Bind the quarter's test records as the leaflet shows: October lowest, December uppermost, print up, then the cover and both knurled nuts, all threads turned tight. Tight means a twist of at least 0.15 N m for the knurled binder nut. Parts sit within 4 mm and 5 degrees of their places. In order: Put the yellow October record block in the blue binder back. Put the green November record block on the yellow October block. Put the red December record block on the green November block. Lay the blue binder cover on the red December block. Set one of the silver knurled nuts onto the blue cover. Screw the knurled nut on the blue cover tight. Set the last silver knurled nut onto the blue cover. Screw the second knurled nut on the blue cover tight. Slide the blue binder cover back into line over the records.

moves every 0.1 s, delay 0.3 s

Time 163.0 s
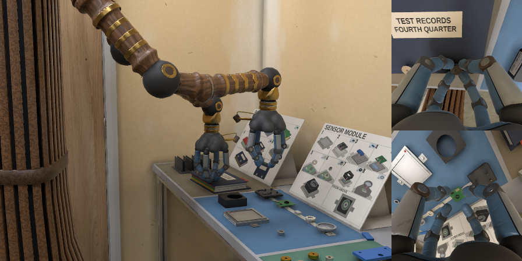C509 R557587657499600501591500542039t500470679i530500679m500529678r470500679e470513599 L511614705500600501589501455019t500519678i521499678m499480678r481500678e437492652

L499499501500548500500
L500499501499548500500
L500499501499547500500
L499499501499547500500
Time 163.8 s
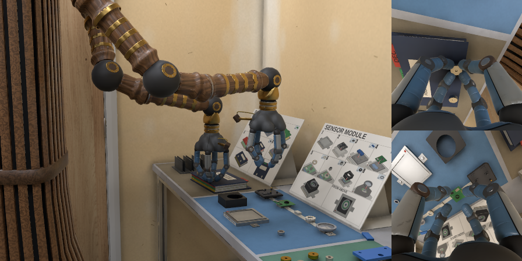C509 R557587657499600501591500542039t500470679i530500679m500529678r470500679e470513599 L512614705500600501465501406019t500519678i520499678m498480678r481501677e418515668

L499499501499548500500
L499499501499548500500
L499499500499548500500
L498499500499548500500
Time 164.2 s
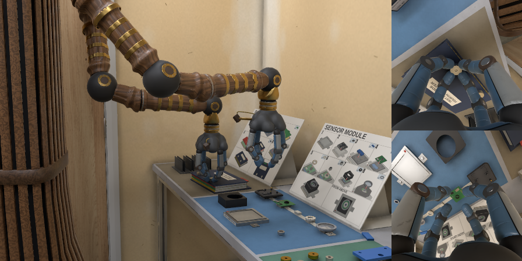C509 R557587657499600501591500542039t500470679i530500679m500529678r470500679e470513599 L512614705500600500416500446019t500519678i521500678m500480678r482499677e411525682

L498499500499547500500e501511534
L498499501500547500500
L499498501500548500500
L498499501499548500500e505504522
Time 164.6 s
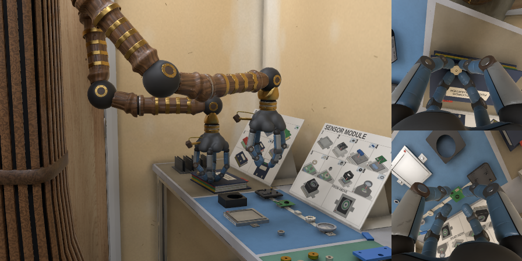C509 R557587657499600501591500542039t500470679i530500679m500529678r470500679e470513599 L512614705500600500403500525019t500519678i521500678m500480678r482499676e407533700

L498499501499547500500
L498498501500547500500i486500492r512500493
L499498501500548500500
L499499501499548500500e503500503
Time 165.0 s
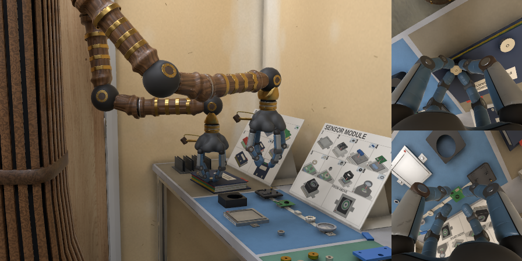C509 R557587657499600501591500542039t500470679i530500679m500529678r470500679e470513599 L512614705500600500444500583019t500519678i521500678m500480678r482499676e408537713

L499499501499547500500
L499498501500547499500
L499498502500548499500
L499498502500548500500
